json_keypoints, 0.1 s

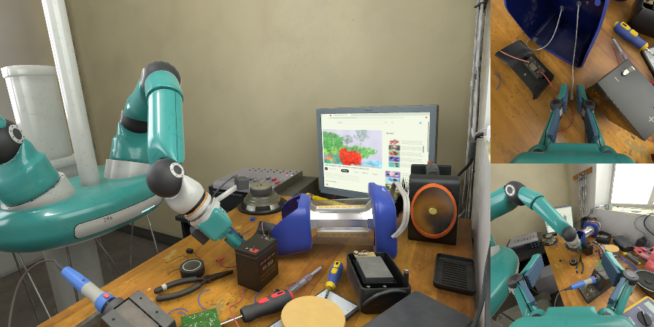R 420 -331 1023, 42 90 -7, 90 -43 -6, 96. L 602 12 773, 41 46 -79, 75 -66 0, 14. Camera 954 -471 1101, -56 80 -23, 83 56 -9
{"right": {"points": [369.4, -439.2, 1031.9, 367.6, -306.1, 1027.0, 472.3, -355.4, 1020.0]}, "left": {"points": [553.5, -43.3, 867.8, 615.3, 0.4, 773.1, 589.5, 23.1, 773.0]}}

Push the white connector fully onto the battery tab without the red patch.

{"right": {"points": [369.3, -439.2, 1031.9, 367.5, -306.0, 1027.0, 472.3, -355.3, 1020.0]}, "left": {"points": [553.8, -43.3, 861.4, 615.8, 0.4, 766.8, 590.0, 23.1, 766.6]}}
